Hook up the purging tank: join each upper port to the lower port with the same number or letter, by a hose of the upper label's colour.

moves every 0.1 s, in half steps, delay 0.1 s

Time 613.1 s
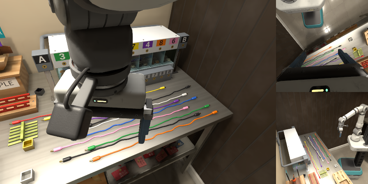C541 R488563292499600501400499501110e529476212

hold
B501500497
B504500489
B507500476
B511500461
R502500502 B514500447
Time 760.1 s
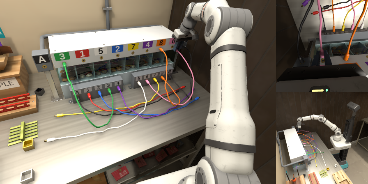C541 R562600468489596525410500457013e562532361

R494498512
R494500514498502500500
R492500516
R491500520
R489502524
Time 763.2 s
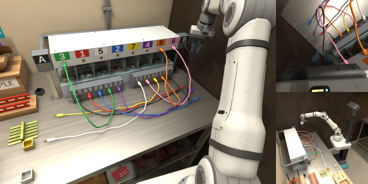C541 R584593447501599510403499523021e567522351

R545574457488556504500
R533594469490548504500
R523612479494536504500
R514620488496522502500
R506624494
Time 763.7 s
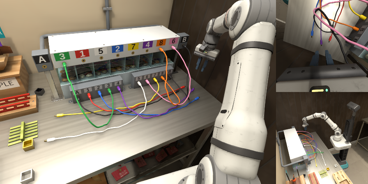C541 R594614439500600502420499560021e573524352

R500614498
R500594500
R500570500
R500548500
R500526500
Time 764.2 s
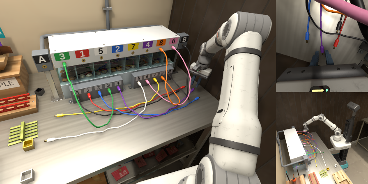C541 R595643438500600500422500563021e575534360

hold
hold
R500500500
hold
R498508500
R498522498
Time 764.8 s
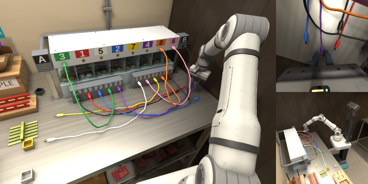C541 R595645438500600501422500563021e576535362

R498532498
R500530500500502500500
R500522500
R500514500
R500506500500500500479
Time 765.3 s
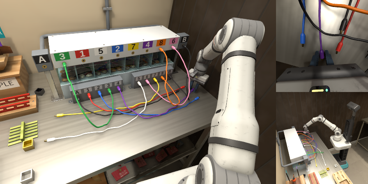C541 R594652438500600501423500564021e576539364

hold
hold
hold
hold
hold
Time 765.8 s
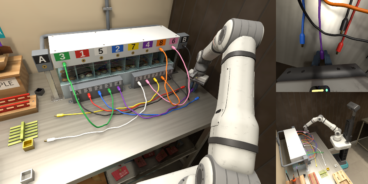C541 R594653438500600501423500564014e576539364

R500494492
R499484480500498500500
R497474456500494500500
R494468428500492500500
R492468404500488500500
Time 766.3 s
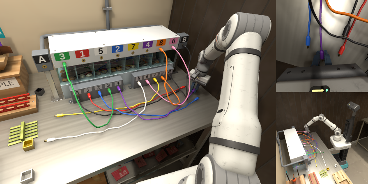C541 R594650433500600501422500562013e576534361

R491470388500484500500
R485474382498482500500
R475476381498480500500
R459476387498478500500
R441474397498478500500
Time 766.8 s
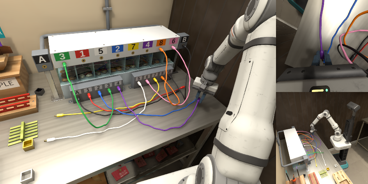C541 R590642401500600501412500548013e573515342

R422472412498476500500
R408472424498476502500
R400472435500474502500
R395472445500474502500
R389466459498474500500
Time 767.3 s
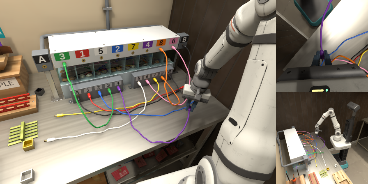C541 R570635380500600502404500529013e561503322

R385462475498474500500
R392454501498472502500
R403442530500472502500
R424436562500474502500
R446436587500474502500
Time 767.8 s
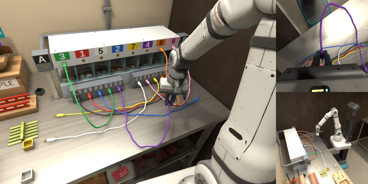C541 R539622378500600501400500502013e551499310

R469440603498474502500
R485442610500474500500
R491446612500476500500
R493448612500478500500
R491454614502478500500
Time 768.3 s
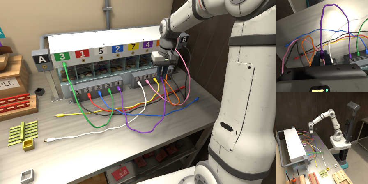C541 R532606406500600500402500478013e548503322

R487462616502480500500
R481472617502482500500
R475486615502482500500
R473498601502486500500
R472508581500490502500
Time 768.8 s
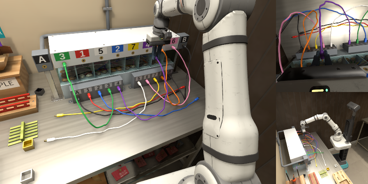C541 R527598437500600501408500461013e544516344

R476510561500494502500
R483510540502498500500
R491508522
hold
hold
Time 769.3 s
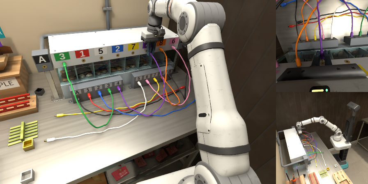C541 R522601449500600501410500457013e541529358

R500498500
hold
hold
hold
R498498502498500500500
R498500506496500498500
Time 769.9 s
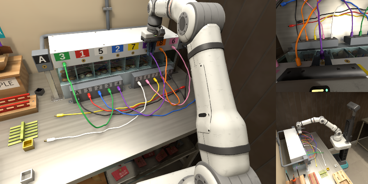C541 R522601449499600501410500457013e541529358

R496502510
R494500514
R490498518
R491500520
R489500522
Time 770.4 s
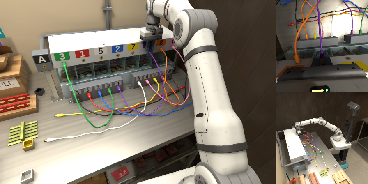C541 R520601452500600499410500457013e539535362

R489500524
R487500526
R487500526
R489500524
hold
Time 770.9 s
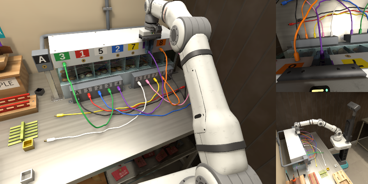C541 R520601454501600497410500457013e538540365

R494500512
R500500498
R502500494
hold
hold
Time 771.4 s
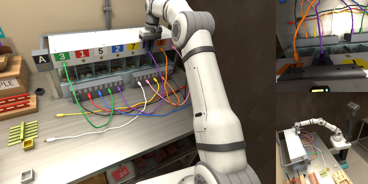C541 R520601454500600500410500457013e539536363

R502498494498500500510
R502498494498500500508
hold
R502498496
R502498498
R506488492498500498500
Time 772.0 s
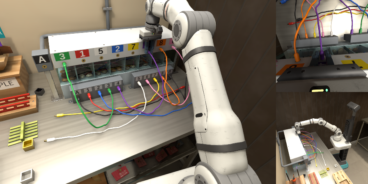C541 R520601453500600499410500457021e539536362

R516472482498502498500
R539464465498512500500
R565462452500524500500
R587468446500536500500
R597478444500544500500
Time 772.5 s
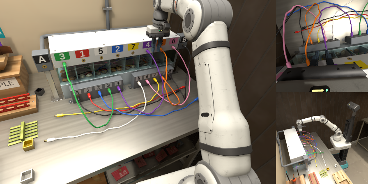C541 R531593445500600498405500469021e544527356

R599490449500550500500
R599494453502552500500
R597498456502552500500
R597500456500554500500
R597504458500554498500
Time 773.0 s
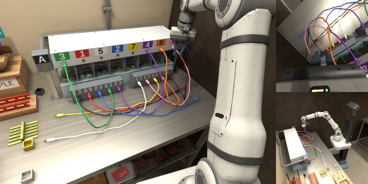C541 R558591432499600500401499516021e556514342

R597508458500552498500
R597520458500552498500
R595536460502552500500
R583560462500548500500
R571580466500542498500
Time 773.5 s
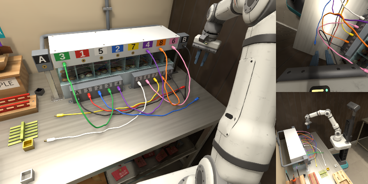C541 R584597422499600501421498562021e565509334

R553602477500532498500
R536616485500522498500
R518622494
R506620498
R500604500
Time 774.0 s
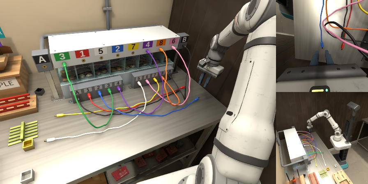C541 R595624417500600501437499577021e573515341

R498582500
R498556498
R500536498
R500518500
hold
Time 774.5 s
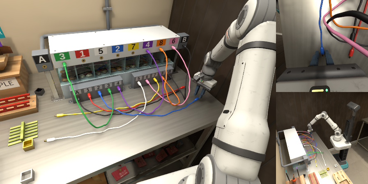C541 R595644417500600501436500577021e575523350

hold
hold
hold
R500514500
R502528500
R502534500
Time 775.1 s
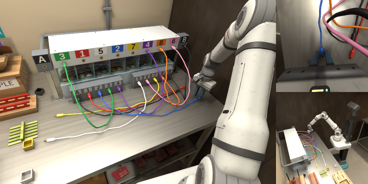C541 R595647417500600501436500577021e575524351

R500528500
R500518500
R500510500500500500479
hold
hold
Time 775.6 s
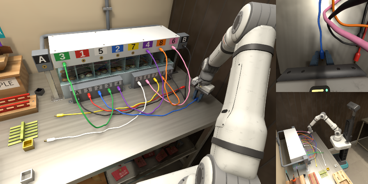C541 R595653417500600501436500577020e576527354

hold
hold
hold
R498498498
R492488486500498500500
R483478470500496500500
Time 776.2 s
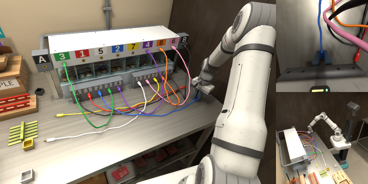C541 R595653417500600501436500577013e576527354

R469468443500492500500
R456464419500488500500
R446464403500482500500
R435468396498480502500
R421472400498478502500
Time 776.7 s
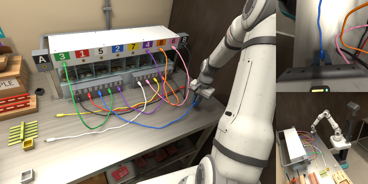C541 R586645400501600502429499571013e570514341

R410474410498476500500
R400474421498474500500
R392476431498474502500
R388476439500472502500
R385478445500470502500
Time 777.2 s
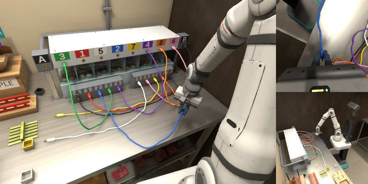C541 R558637375500600501414500551013e558503321

R383478449498470502500
R381478451498470500500
R379474455500470502500
R379470463500468502500
R380462485498468502500
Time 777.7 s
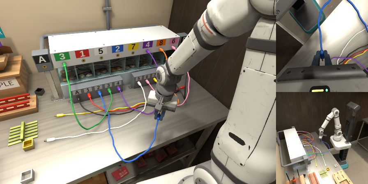C541 R526630361500600502403500524013e548498307

R384454509498468502500
R399444543498470502500
R418436572498470502500
R442436596500470502500
R463438609500472500500
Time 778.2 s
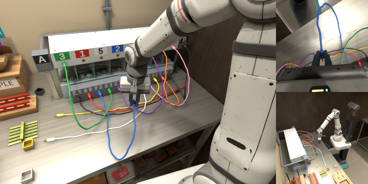C541 R501617367499600500400499498013e541499307

R475440615500474500500
R477444617502474500500
R477452619502474500500
R473460619502476500500
R469472621500480500500
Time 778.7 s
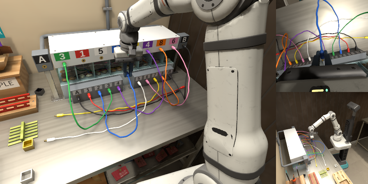C541 R492601401499600500405500470013e534505322

R467486615500482500500
R467500599502486500500
R470508579502490502500
R477510555502494502500
R485510536
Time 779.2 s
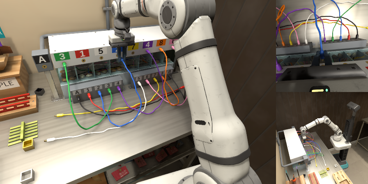C541 R484599425499600500409499458013e526521344

R492506516
hold
hold
hold
hold
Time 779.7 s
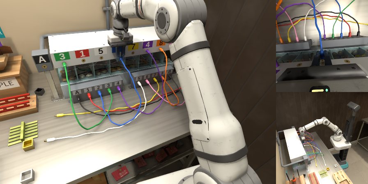C541 R482601430499600501410499457013e524525347

R496500504498500498500
R494498510496500498500
R492500514
R494500514
R492498516
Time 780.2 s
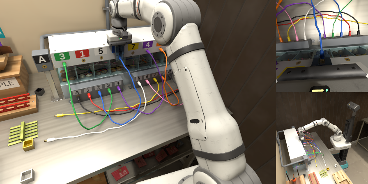C541 R481601432500600499410499457013e523528350

R491500520
R489500526
R487500526
R487500528
R485500530
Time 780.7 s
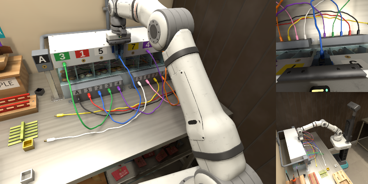C541 R480601434501600496410499457013e520533354

R485500530
R487500526
R494500512
R500500498
R502500496
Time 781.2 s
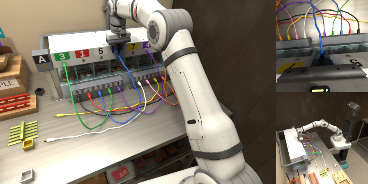C541 R480601435501600497410499457013e520534355

hold
hold
R502498496500500500510
R502498496500500500508
hold
hold
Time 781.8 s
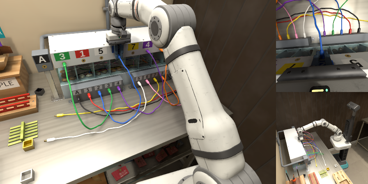C541 R480601435500600499410499457020e521531352

R500498496
R502488490498500498500
R503474478496500498500
R491462452498494498500
R474460427500486500500
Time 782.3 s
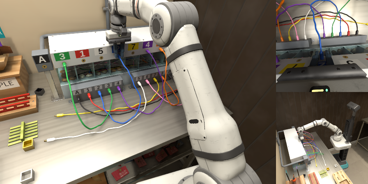C541 R480597431501600498410500457021e522529351

R454468407500478500500
R439480400500474500500
R429490402500472500500
R427494402500470500500
R426498404500466502500
